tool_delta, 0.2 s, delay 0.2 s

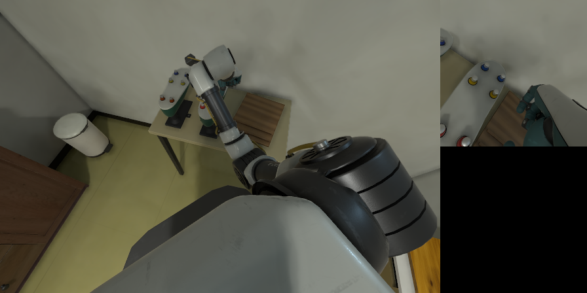R 19 509 534, 0 100 0, 32 0 95, 28, tips 16 17 107, 16 77 107, 6 43 74, -10 40 66, -21 39 60. Base. Head -33 61. Camera 785, 0 88 48, 100 0 0

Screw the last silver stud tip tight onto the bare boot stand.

done
